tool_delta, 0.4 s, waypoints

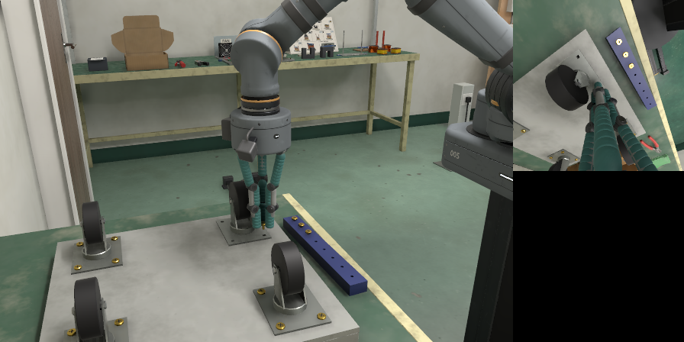R 4 370 724, 1 100 0, 88 -1 47, 11. Base. Camera 1215, -1 36 93, 100 2 0

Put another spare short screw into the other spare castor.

R499500508500500500490 B500500500
